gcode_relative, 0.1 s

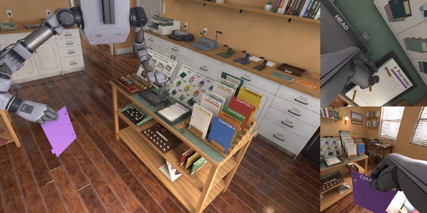R 438 -397 313, -21 53 -82, 76 62 21, 0, tips 15 42 124, 21 53 125, 5 52 125, -12 43 56, -28 40 51. L 234 427 49, 87 18 -45, 46 1 89, 7, tips 15 -37 124, 22 -60 125, 5 -59 125, -12 -43 56, -28 -40 51. Base. Camera 1238 -385 867, -67 48 -56, 53 84 8

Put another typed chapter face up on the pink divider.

T1 G91 G1 X5.4 Y25.3 Z2.3 A1.1 B-0.4 C1.3 S0.0
T2 G91 G1 X-0.5 Y0.1 Z17.7 A0.4 B-0.2 C0.1 S7.6
T2 M100 (ring) -0.1 1.0 4.1
T2 M100 (little) -0.2 2.1 3.0
